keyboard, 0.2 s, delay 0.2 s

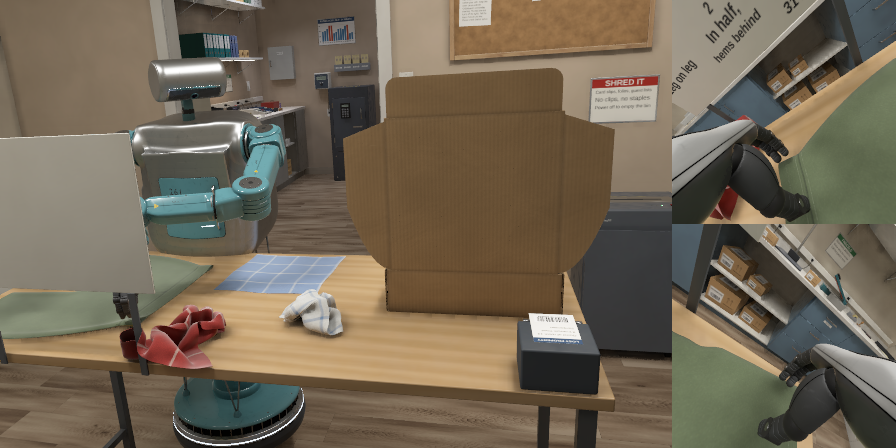R -905 498 1199, 0 100 0, -44 0 -90, 59, tips 15 9 125, 21 84 126, 4 84 125. L -509 499 1204, 0 100 0, -7 0 100, 60, tips 15 -9 124, 21 -84 126, 4 -84 125. Base. Camera 536, -2 27 96, 100 7 0

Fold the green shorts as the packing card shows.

R> a1 f5 L> f5
